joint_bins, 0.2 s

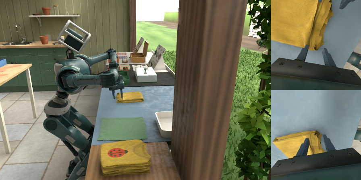R joints 100 37 -98 126 -90 75 -4, 359 -72 849, 11 14 -98, -99 -4 -11, 47. L joints 103 35 -100 126 89 -74 6, 358 67 850, 13 -13 -98, -99 -8 -12, 47. Torso joints 264. Base. Camera 372 -1655 1454, 7 94 -33, 100 -8 -1

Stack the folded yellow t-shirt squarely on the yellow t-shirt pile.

126 127 126 128 124 126 128 109 125 127 126 128 124 129 129 110 128 128 128 128
